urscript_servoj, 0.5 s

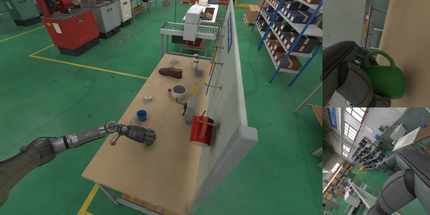R joints 75 1 108 18 -88 100, 693 85 804, 31 95 -5, 95 -32 -1, 114, tips 18 -13 147, 25 124 148, 5 125 149, -15 125 145, -33 123 122. L joints -5 50 84 -75 34 68, 575 589 76, 67 19 -72, -47 86 -21, 71, tips 20 -10 148, 26 -98 149, 5 -100 149, -15 -100 145, -33 -95 130. Torso joints 874. Camera 415 81 885, 32 63 -71, 89 -45 0
servoj([1.3150, 0.0111, 1.8905, 0.3209, -1.5398, 1.7523]) # right
rq_move(0) # right
set_thumb([0.018, -0.013, 0.147]) # right
set_index([0.025, 0.124, 0.148]) # right
set_middle([0.005, 0.125, 0.149]) # right
set_ring([-0.015, 0.125, 0.145]) # right
set_little([-0.033, 0.123, 0.122]) # right
servoj([-0.0899, 0.8659, 1.4662, -1.3135, 0.5864, 1.1846]) # left
rq_move(96) # left
set_thumb([0.020, -0.010, 0.148]) # left
set_index([0.026, -0.098, 0.149]) # left
set_middle([0.005, -0.100, 0.149]) # left
set_ring([-0.015, -0.100, 0.145]) # left
set_little([-0.033, -0.095, 0.130]) # left
set_torso([0.874])

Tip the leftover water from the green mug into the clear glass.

servoj([1.3140, 0.0125, 1.8902, 0.3221, -1.5389, 1.7524]) # right
servoj([-0.2036, 1.0160, 1.4858, -0.9709, 0.5482, 1.2041]) # left
rq_move(129) # left
set_thumb([0.020, -0.046, 0.142]) # left
set_index([0.025, -0.078, 0.146]) # left
set_middle([0.005, -0.089, 0.147]) # left
set_ring([-0.015, -0.097, 0.144]) # left
